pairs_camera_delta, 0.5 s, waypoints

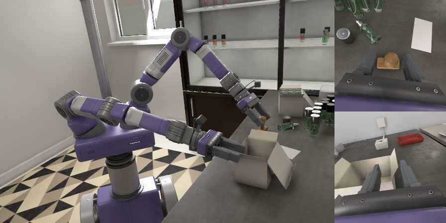R 225 131 868, 85 26 -46, -53 38 -76, 46. L 416 37 1191, 60 77 -21, -68 35 -64, 61. Camera 1331, -12 -92 -37

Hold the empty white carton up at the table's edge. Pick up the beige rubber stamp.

R: position x=+0 y=+0 z=+0 grip=-46 | L: position x=+0 y=+0 z=+0 grip=-33
